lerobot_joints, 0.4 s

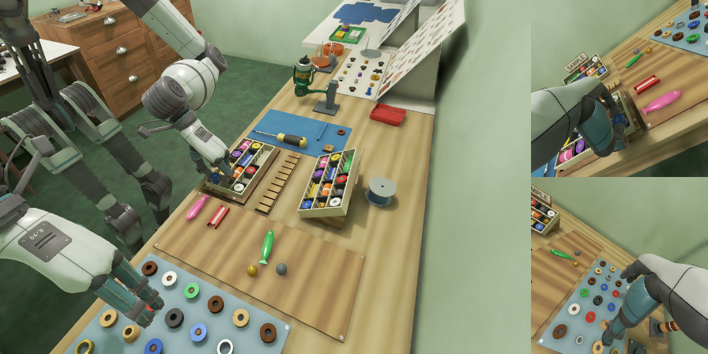R joints 26 34 3 129 30 -93 19, 584 -333 171, 0 0 -100, 100 0 0, 119, tips 21 -14 152, 30 130 154, 6 130 155. L joints 39 33 -58 129 -3 -91 64, 496 32 26, 4 1 -100, -100 -2 -4, 10, tips 25 -36 133, 26 -77 135, 9 -55 78. Torso joints 494. Base. Camera 876 -366 582, -33 60 -73, 89 45 -3
{"right_j1.pos": 26.0, "right_j2.pos": 34.4, "right_j3.pos": 2.6, "right_j4.pos": 129.3, "right_j5.pos": 30.2, "right_j6.pos": -92.8, "right_j7.pos": 19.4, "right_grip.pos": 100, "right_thumb_x.pos": 21.3, "right_thumb_y.pos": -13.6, "right_thumb_z.pos": 151.9, "right_index_x.pos": 29.9, "right_index_y.pos": 129.6, "right_index_z.pos": 153.6, "right_middle_x.pos": 5.8, "right_middle_y.pos": 130.3, "right_middle_z.pos": 154.5, "left_j1.pos": 38.8, "left_j2.pos": 32.9, "left_j3.pos": -57.9, "left_j4.pos": 129.3, "left_j5.pos": -3.1, "left_j6.pos": -91.5, "left_j7.pos": 63.8, "left_grip.pos": 9, "left_thumb_x.pos": 24.5, "left_thumb_y.pos": -35.8, "left_thumb_z.pos": 133.0, "left_index_x.pos": 26.3, "left_index_y.pos": -77.2, "left_index_z.pos": 135.2, "left_middle_x.pos": 8.9, "left_middle_y.pos": -55.4, "left_middle_z.pos": 78.3, "t1.pos": 493.9, "forward.pos": 0.0, "left.pos": 0.0, "turn_left.pos": 0.0}

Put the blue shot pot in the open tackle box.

{"right_j1.pos": 26.0, "right_j2.pos": 34.4, "right_j3.pos": 2.6, "right_j4.pos": 129.4, "right_j5.pos": 30.2, "right_j6.pos": -92.8, "right_j7.pos": 19.4, "right_grip.pos": 100, "right_thumb_x.pos": 21.2, "right_thumb_y.pos": -13.5, "right_thumb_z.pos": 151.9, "right_index_x.pos": 30.0, "right_index_y.pos": 129.5, "right_index_z.pos": 153.6, "right_middle_x.pos": 5.7, "right_middle_y.pos": 130.2, "right_middle_z.pos": 154.5, "left_j1.pos": 38.8, "left_j2.pos": 32.9, "left_j3.pos": -57.9, "left_j4.pos": 129.3, "left_j5.pos": -3.1, "left_j6.pos": -91.5, "left_j7.pos": 63.9, "left_grip.pos": 9, "left_thumb_x.pos": 24.5, "left_thumb_y.pos": -34.8, "left_thumb_z.pos": 133.0, "left_index_x.pos": 26.4, "left_index_y.pos": -78.2, "left_index_z.pos": 135.2, "left_middle_x.pos": 9.0, "left_middle_y.pos": -54.6, "left_middle_z.pos": 78.9, "t1.pos": 493.9, "forward.pos": 0.1, "left.pos": 0.0, "turn_left.pos": 0.0}
